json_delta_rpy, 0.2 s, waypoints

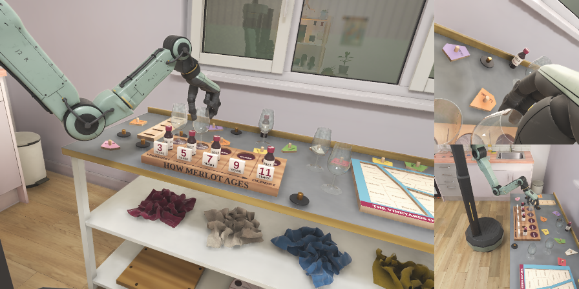R 466 -485 155, 0 -2 -100, 65 -76 1, 47, tips 19 22 148, 31 88 150, 8 88 150, -14 52 67. Base. Camera -503 -514 436, 92 -3 -38, 0 -100 8

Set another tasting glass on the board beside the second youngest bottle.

{"arm": {"position": {"x": 0.3, "y": 0.0, "z": -1.4}, "rotation": {"roll": 0.1, "pitch": 0.0, "yaw": 0.0}, "grip": 0.36, "thumb": {"thumb_x": 0.0, "thumb_y": 2.0, "thumb_z": 0.0}, "index": {"index_x": 0.0, "index_y": -0.5, "index_z": 0.0}, "middle": {"middle_x": 0.0, "middle_y": -0.5, "middle_z": 0.0}, "ring": {"ring_x": 0.0, "ring_y": -0.7, "ring_z": 0.7}}}
